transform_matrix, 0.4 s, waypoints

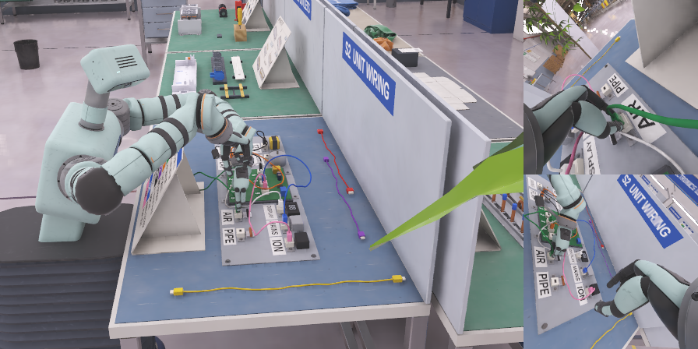R 483 -252 1054, 4 2 -100, 82 57 4, 19, tips 13 17 105, 13 61 105, 5 36 62. L 491 -33 837, -7 -1 -100, -4 100 0, 3, tips 13 -27 104, 13 -49 106, 5 -38 53. Base. Camera 424 -1607 1660, 8 91 -42, 100 -9 -2
right matrix: -0.574 0.818 0.038 0.483 0.819 0.573 0.020 -0.252 -0.005 0.043 -0.999 1.054; gripper: 0.019; thumb: 0.013 0.017 0.105; index: 0.013 0.061 0.105; middle: 0.005 0.036 0.062
left matrix: -0.996 -0.042 -0.074 0.491 -0.041 0.999 -0.007 -0.033 0.074 -0.004 -0.997 0.837; gripper: 0.003; thumb: 0.013 -0.027 0.104; index: 0.013 -0.049 0.106; middle: 0.005 -0.038 0.053
base: 0.000 0.000 0.000

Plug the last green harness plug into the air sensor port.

right matrix: -0.573 0.818 0.039 0.483 0.819 0.573 0.020 -0.253 -0.006 0.043 -0.999 1.054; middle: 0.005 0.037 0.062
left matrix: -0.997 0.028 -0.075 0.493 0.028 1.000 0.003 -0.031 0.075 0.000 -0.997 0.831; gripper: 0.000; thumb: 0.017 -0.061 0.086; index: 0.021 -0.014 0.085
base: 0.000 0.000 0.001
